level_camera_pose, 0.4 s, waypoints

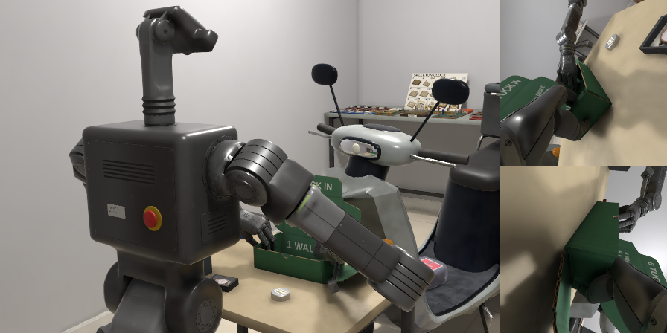R 218 600 1444, 50 53 68, -80 0 59, 0, tips 11 40 124, 23 52 125, 6 51 124, -10 43 56, -22 42 51. L 19 595 1522, 42 90 10, -72 27 64, 3, tips 15 -39 121, 23 -58 124, 5 -58 123, -9 -43 55, -22 -41 51. Base. Camera 1407, -1 22 98, 100 4 0
R554650611550553568420500559000t500500500i500500500m500500500r500500500l500500500 L505649631542590510428527564003t500500500i500500500m500500500r500500500l500500500 B500500500

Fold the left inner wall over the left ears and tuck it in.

R554652610550554567419500559000t510537479i495481490m498483489 L506650630512599509420504559000t505472487i497515495m500520488r500500501l501500501
